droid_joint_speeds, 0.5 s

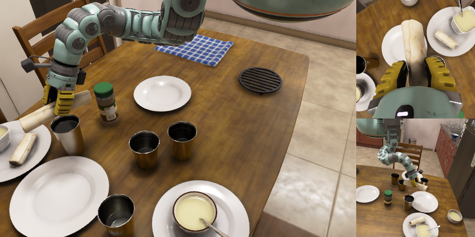R joints 8 4 28 32 -110 30 0, 612 -6 247, 44 23 -87, 47 -88 0, 35. Torso joints 724. Camera 450 650 754, -18 -70 -69, -96 26 -1

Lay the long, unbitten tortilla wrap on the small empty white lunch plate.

[0.73, 0.00, 0.00, 0.00, 0.17, 0.01, -0.29, 0.63, 0.001]
